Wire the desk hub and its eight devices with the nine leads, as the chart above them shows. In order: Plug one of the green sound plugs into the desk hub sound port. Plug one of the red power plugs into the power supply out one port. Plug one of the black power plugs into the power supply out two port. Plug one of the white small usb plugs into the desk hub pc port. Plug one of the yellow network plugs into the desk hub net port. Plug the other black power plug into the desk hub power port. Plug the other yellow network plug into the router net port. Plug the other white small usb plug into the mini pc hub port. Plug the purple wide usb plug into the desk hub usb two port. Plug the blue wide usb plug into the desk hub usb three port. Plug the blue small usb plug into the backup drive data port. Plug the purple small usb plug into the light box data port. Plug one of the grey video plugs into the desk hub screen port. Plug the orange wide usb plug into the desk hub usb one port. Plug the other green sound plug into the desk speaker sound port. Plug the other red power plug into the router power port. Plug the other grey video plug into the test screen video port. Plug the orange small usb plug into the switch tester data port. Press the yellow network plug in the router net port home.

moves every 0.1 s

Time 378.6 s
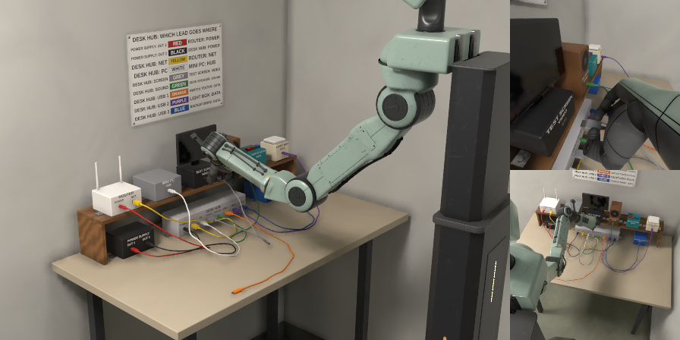C519 R463709817465585540573498569005t523539628i524572631m508554575r486552567e531680720

R487506511
hold
hold
Rt502519490i504480488
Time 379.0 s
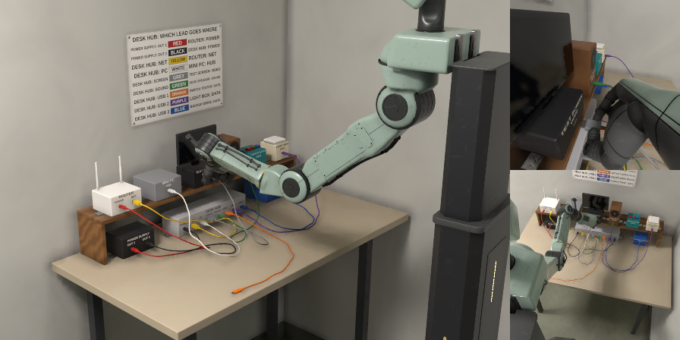C519 R460710820465585540573498568005t523539628i524572631m508554575r486552567e528676722

R499500500t501515493i503484491m500501498r500501498
Rt501511495i503488494
Ri502488494m500500499r500500499
Rm500500501r500499501
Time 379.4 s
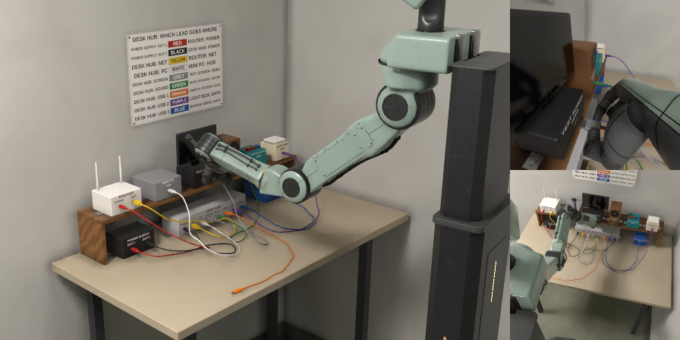C519 R460710820465585540573498568005t523539628i525572632m508555574r486553566e528676722

hold
R498500501
R495499504501500501500
R495499504
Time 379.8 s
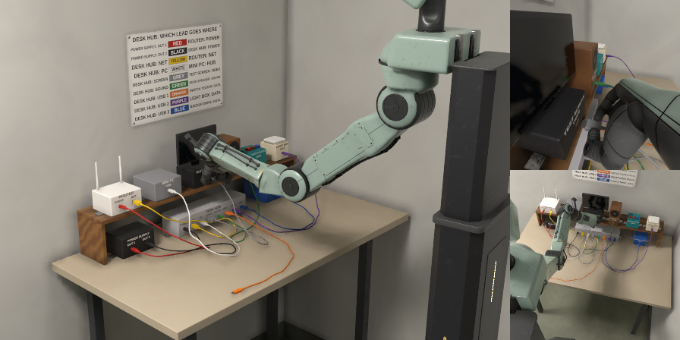C519 R459710821465584541573498568006t522538628i524572631m508555575r486552567e527675723

R497500503
R498500503
R498499502
R498499502
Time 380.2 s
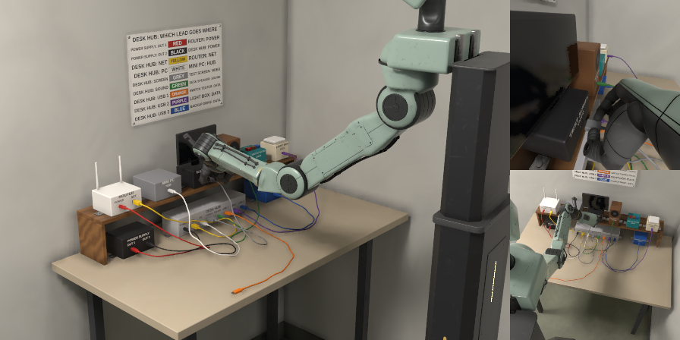C519 R457710822464584541573498568006t522538628i524572631m508555575r486552567e526674724

R497499502500501500500
R497499502t501512495i502487493m500499501
R496500502500501500500t502514493i503485491
Rt503516492i504483490
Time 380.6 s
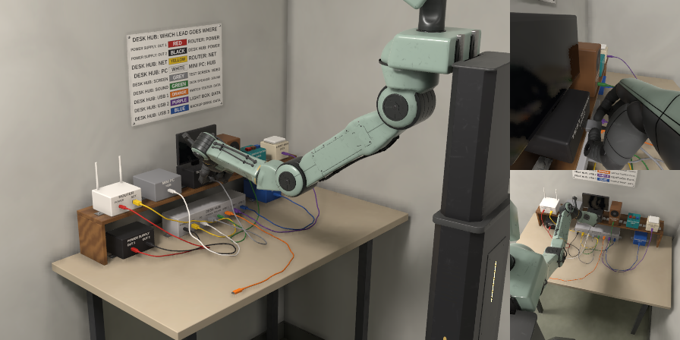C519 R457710823465584541574498567005t521539628i524572631m508554575r486552567e525672725

Rt503519491i504481489
Rt503520490i503479487
Rt504522488i501477485
hold
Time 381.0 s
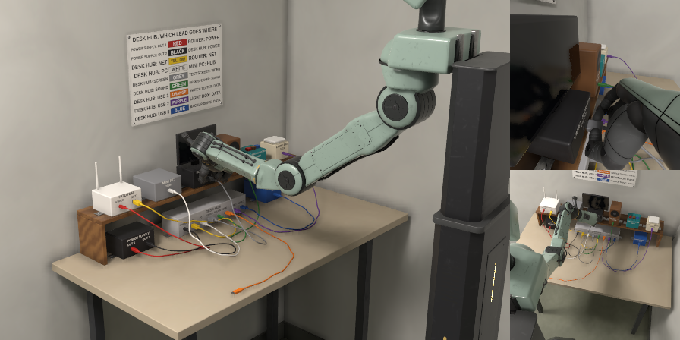C519 R456710823465584541574498567005t520539628i524572631m508554576r486552567e525672725

hold
R497501501500502500500
R496501502500503500500
R495501502500503500500
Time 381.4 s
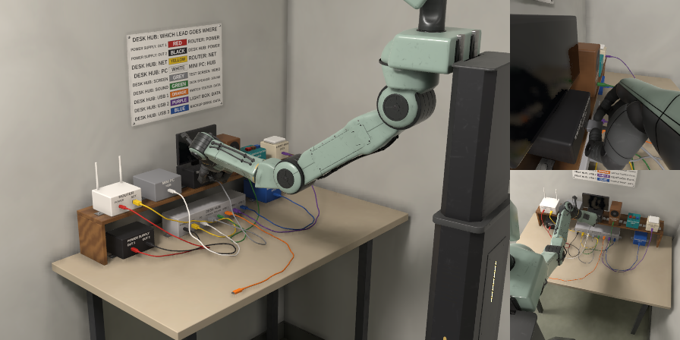C519 R456709823466584543576498565004t520539628i524572631m508554576r486552567e524670725

R494501502500503500500
R494501503500502500500
R494501504500501500500
R493501504500501500500
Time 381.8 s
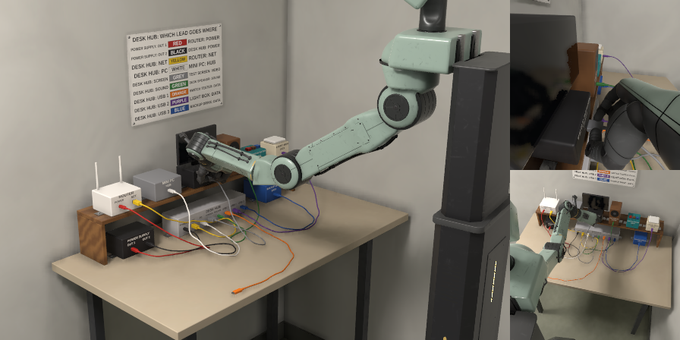C519 R456710823468584544578498562004t520539628i524572631m508554576r486552567e522667726

R493501505500501500500
R492501505
R494501504
R494500503
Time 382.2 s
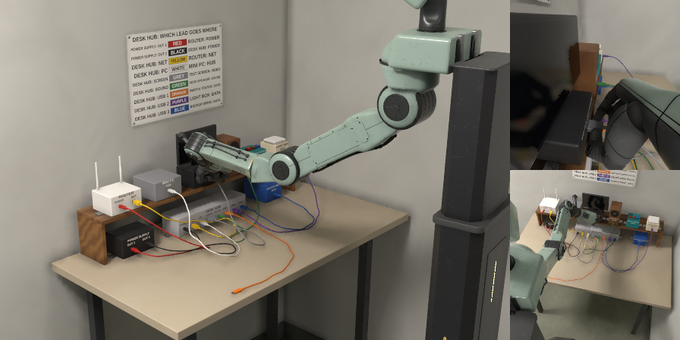C519 R455710824468584544579498561004t519540627i524573631m508554576r486552567e520665727

Rt507522489
hold
Rt506522489
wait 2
R496500501t503512495i503487493
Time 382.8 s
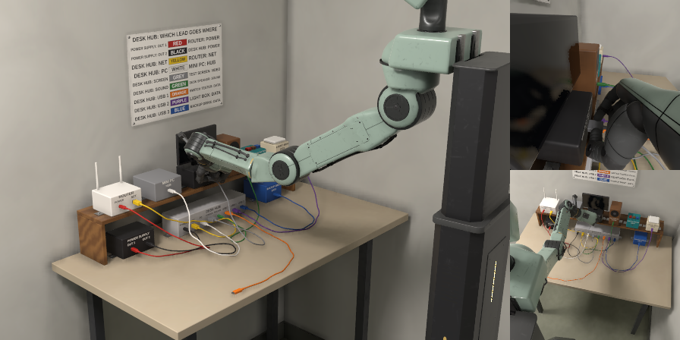C519 R455710824468584544579498561004t519540628i524573632m508554576r486552567e520665727

R498500499t501500500i500499500
Rt500499500i499500500
R499499499i499501500
R503494496t500498500
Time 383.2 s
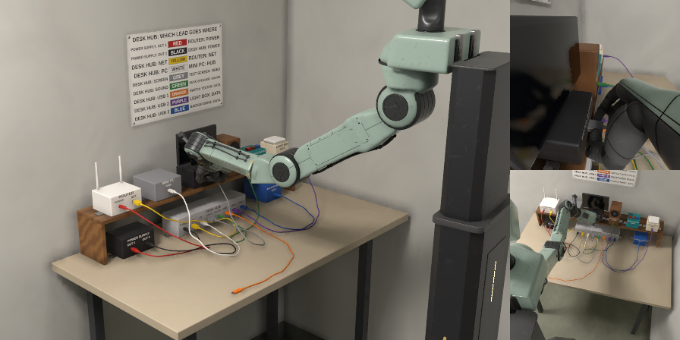C519 R455709823468584544579498561007t519539628i523575632m508554576r486552567e521666726

R506488494t500498500i500500499
R508484493t500496500i500503499
R509486493i499504499m500499502r500499502
R505492496t502498501m500499507r500498506
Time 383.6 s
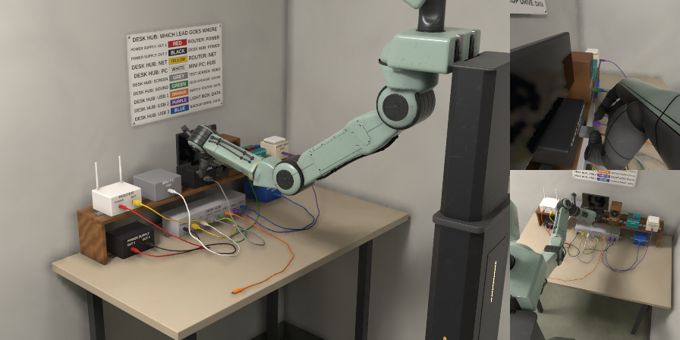C519 R458703821468584544579498562011t519535628i523578631m508553576r486551567e524671724

Ri500501500m500498509r500499506
Rt502500501m500499508r500499507
Rm500500506r500499506
R502499498t501501500i500498499m500501505r500498506
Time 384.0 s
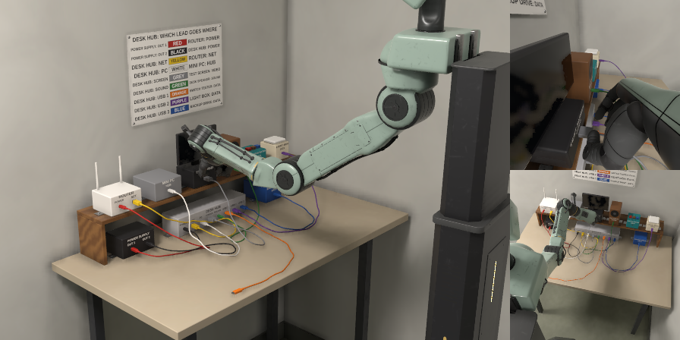C519 R458703820468584544579498561011t522535629i523579631m508552587r487549577e524671724

R509496490499499499500i501497499
R516493480499497499500i500498500
R517498472499492499500i500499500
R514507467499487499500t501508497i501493497m500500498r500501498
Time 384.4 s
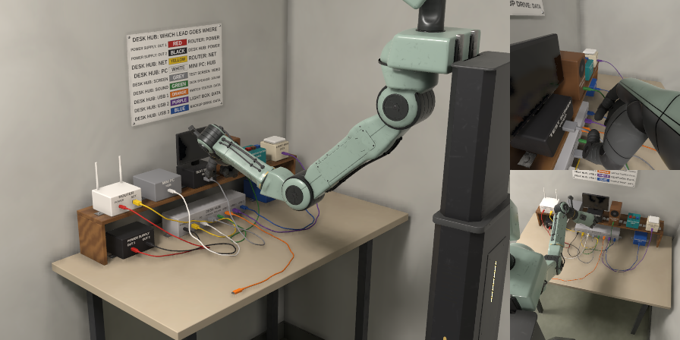C519 R464701813466585541575498566009t522536629i523576631m508552589r486548580e530680719

R511512466498485499500t500501500i500499500m499500500r500501500
R509515465498483498500t500501500i500498500
R508517464498482498500t500505498i501495498m500500498r500500498
R508517464498482498500t500499501i500501501m500500501r500499501
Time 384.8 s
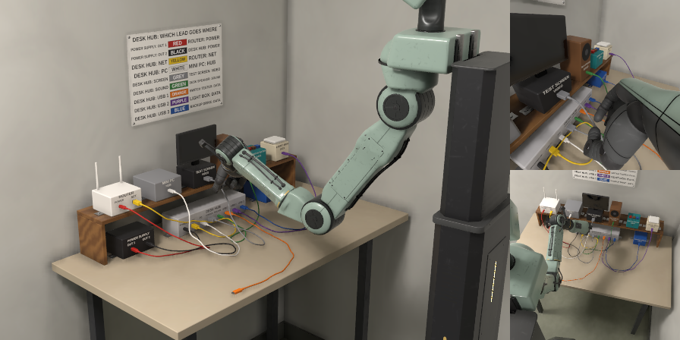C519 R468709794459587528553498585001t522541627i525571629m508552588r486549578e543694708

R508517465498482497500
R508517465498482497500r500500502
R508517465498482498500
R508516464499482498500
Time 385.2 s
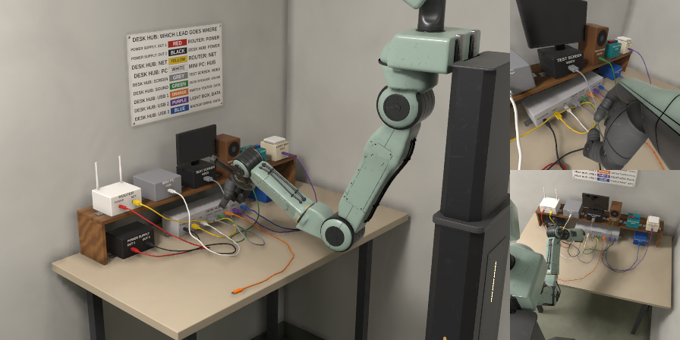C519 R472716778457589514528498596006t522538629i524574631m508552590r486548580e556702698

R508516464499482498500
R507516465499482498500
R507517465499482497500
R508517465499482497500
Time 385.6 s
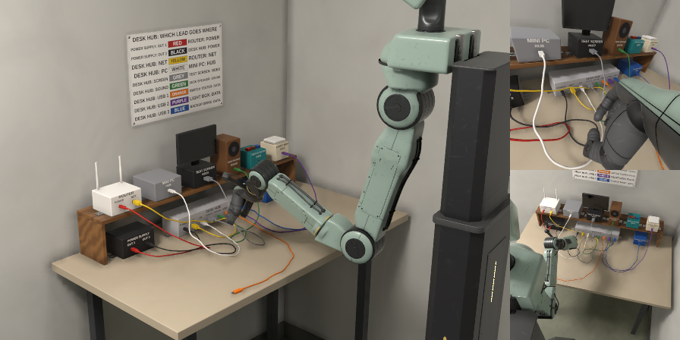C519 R475723762459591502500498600007t522538629i524575631m508552590r486549580e569707690

R508516465499482497500
R508516465499482497500
R507517465499482498500
R507517465500482498500
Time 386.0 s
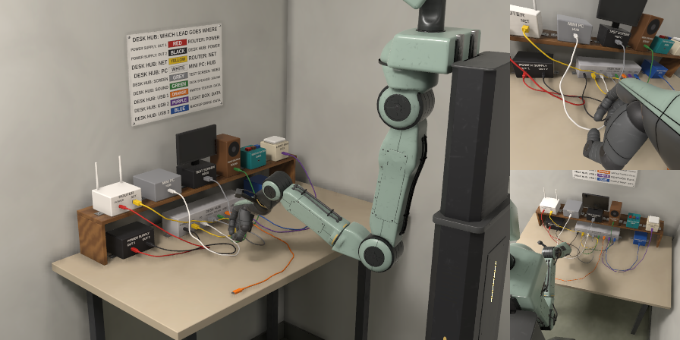C519 R479730747463593492476499597007t522538629i524575631m508552590r486549580e580709682

R507516465500482497500
R507516465500482497500
R508517465500482498500
R508516464500482498500
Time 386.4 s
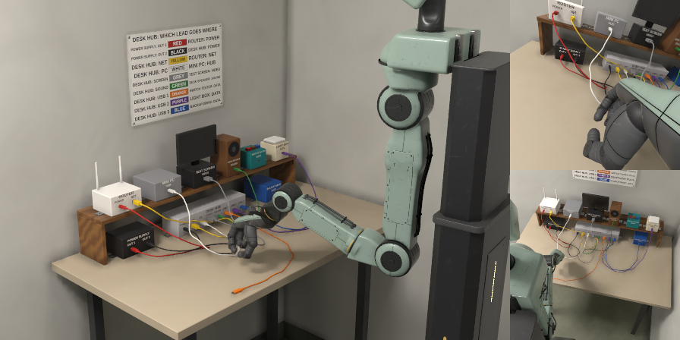C519 R483738729472594483447500585007t522538629i524575631m508552590r486549580e590710677

R506514468501484498500
R505512475501487498500
R503508484500492499500
hold
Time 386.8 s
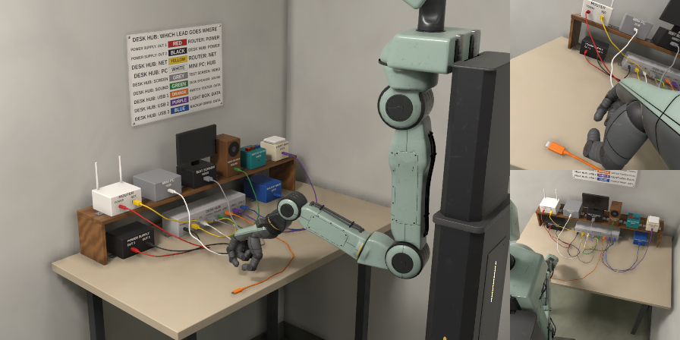C519 R485742720477595480434500575007t522538629i524575631m508552590r486549580e596710674

hold
hold
R500500500 B495500500
B484500500
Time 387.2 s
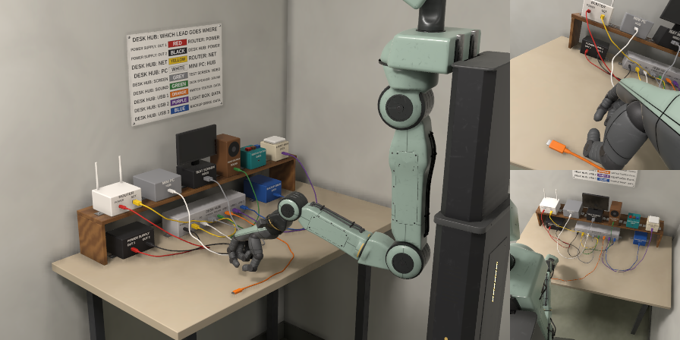C519 R486743719477595480434500575007t522538629i524575631m508552590r486549580e597710673

B475500500
B474500500
B482500500
hold
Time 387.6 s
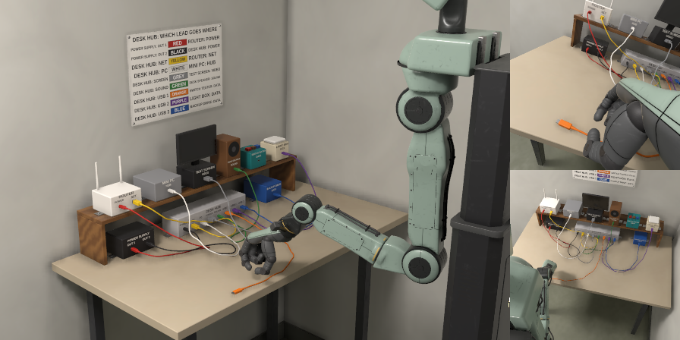C519 R495742713476595480434499575007t522538629i524575631m508552590r486549580e605710667

hold
hold
hold
hold
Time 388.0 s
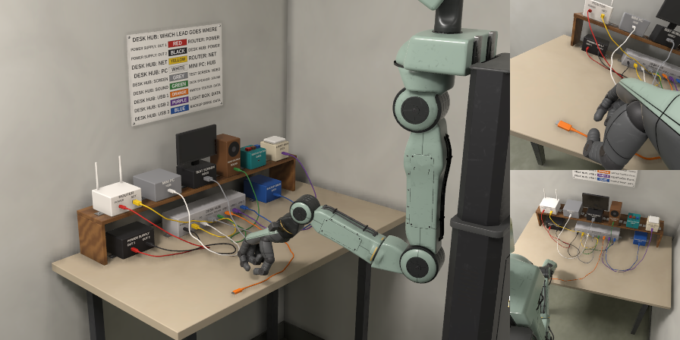C519 R494742713477595480434500575007t522538629i524575631m508552590r486549580e605710667

hold
hold
hold
hold
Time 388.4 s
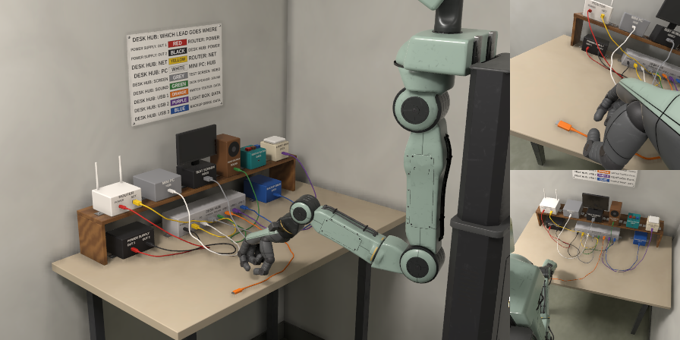C519 R493743713477595480434500575007t522538629i524575631m508552590r486549580e605710667

hold
R501504500
R501508500
hold
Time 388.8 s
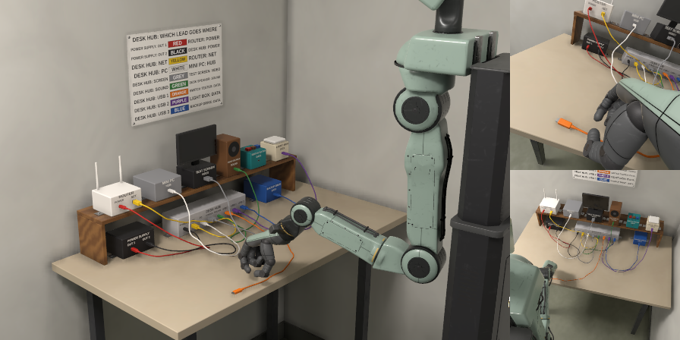C519 R494745713477595480434500575007t522538629i524575631m508552590r486549580e605710667

hold
hold
hold
R494505494500499500500
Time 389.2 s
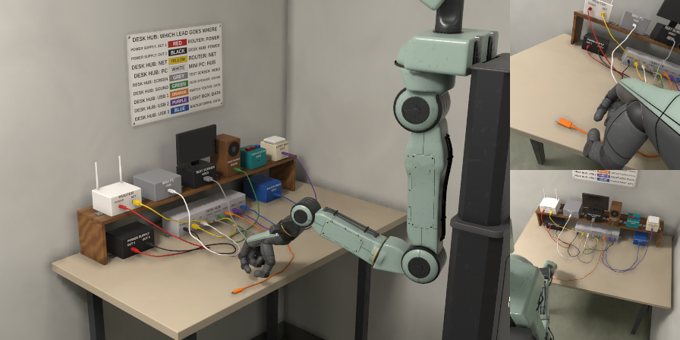C519 R494745713477595480434500575007t522538629i524575631m508552590r486549580e605710667

R487510489500498500500
R483512486500498500500
R483512486500497500500
R488513489
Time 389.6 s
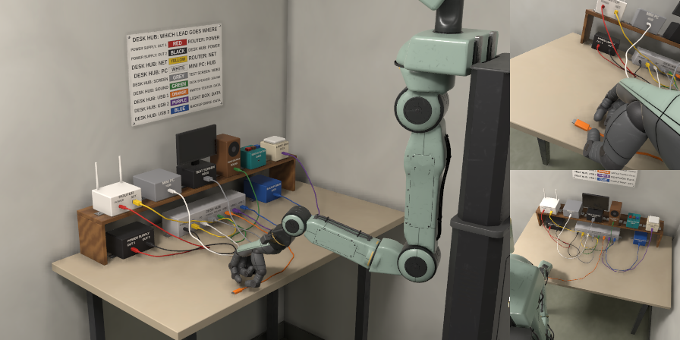C519 R487750707478595479431500573007t522538629i524575631m508552590r486549580e603710669

R494514494
R498512498
R499510499
R500507500
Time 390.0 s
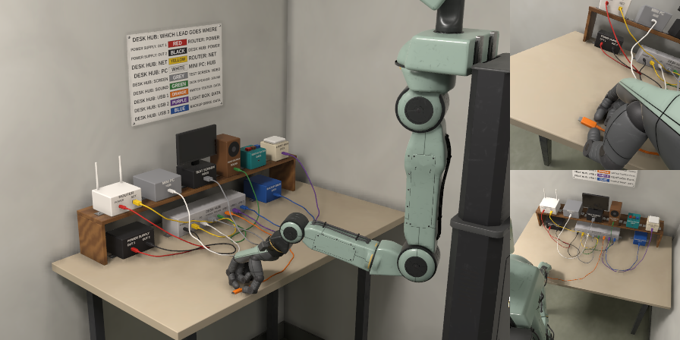C519 R485754706477595479431500573006t523538628i524574630m508552590r486549580e602710669

hold
Ri499501500
hold
Rt499502502i499499501
Rt499504502i500496501
hold
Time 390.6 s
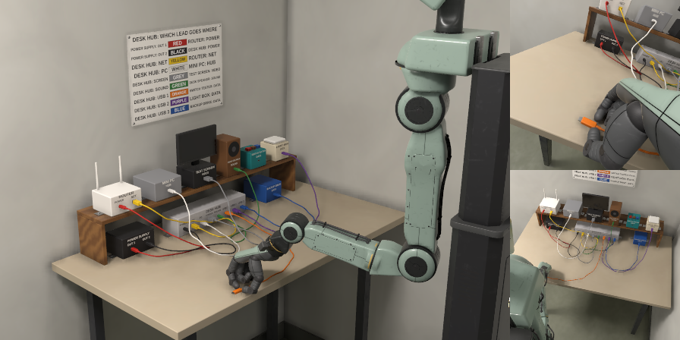C519 R485754706477595479431500572004t523539628i524573630m508552590r486549580e602710669

Ri500495500
Rt499502500i500495500
R500507500t499499500i500499500
Rt500506497i501493496m500500498r500500498
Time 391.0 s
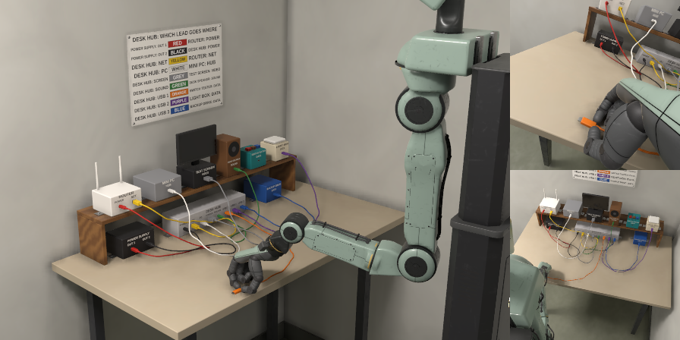C519 R485754706477595479431500573001t523541628i524569630m508552590r486549580e602710669

Rt501515493i503486492m500499496r500500496
R501505499t502521489i504481488
R501498499m500500496r500500496
R500492500t502522489i503479488m501500496r500500497
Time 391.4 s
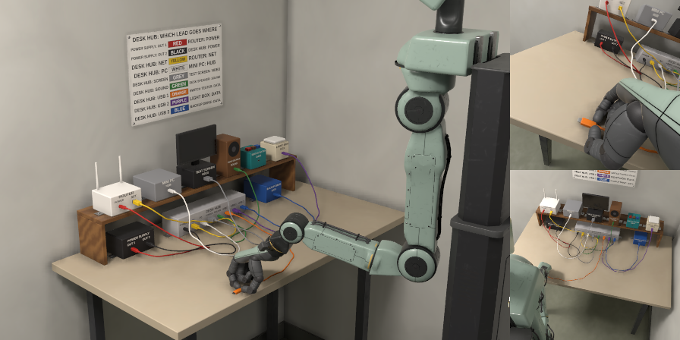C519 R486754706478595479431500573000t522542627i525569630m508552586r486549576e602710669

R500486500t503520490i504480488m501500496r500500497
R500484500t503516492i503483490m500500496r500501497
R500490500t502512494i502487492m500500496r500501497
Rt502509495i502490494m500500496r500501497
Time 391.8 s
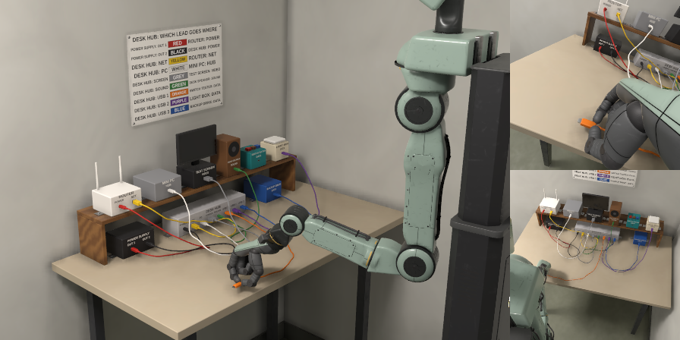C519 R486748706478595479431500573000t522543628i524568631m508552580r486549572e602710669

Rm500500496r500501497
Rm500501497r500501497
B501500500
Rm500502499r500501498 B509500500
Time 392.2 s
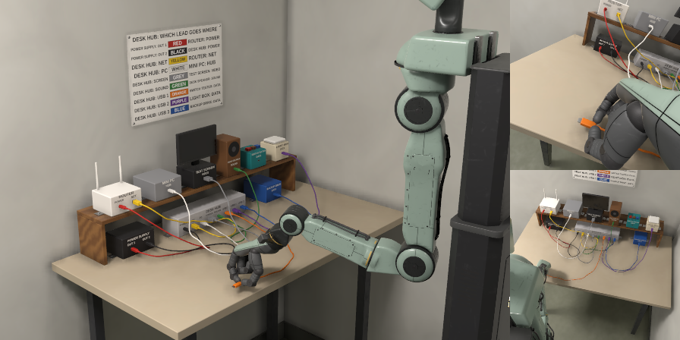C519 R485748706478595479431500573000t523542628i524568631m508553576r486551568e601710669

B522500500
B534500500
B539500500
B537500500
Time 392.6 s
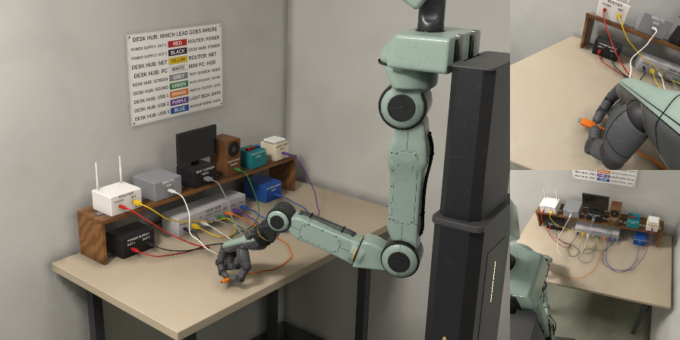C519 R475748714478595479431500573000t523542628i524568631m508554575r486551567e591710677

B527500500
B513500500
hold
hold
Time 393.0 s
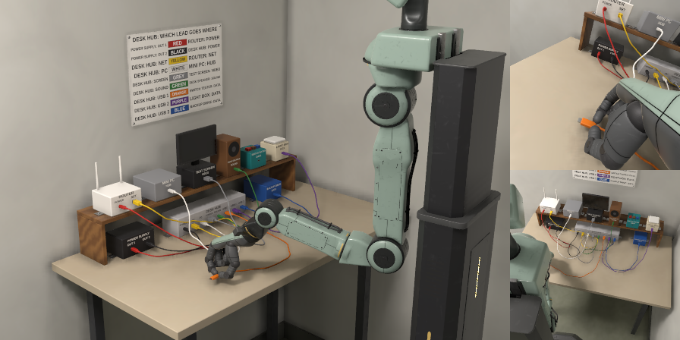C519 R469748718478595479431500572000t523542628i524568631m508554575r486551567e585710682

hold
hold
R505497509500505500500
R513491517500511500500
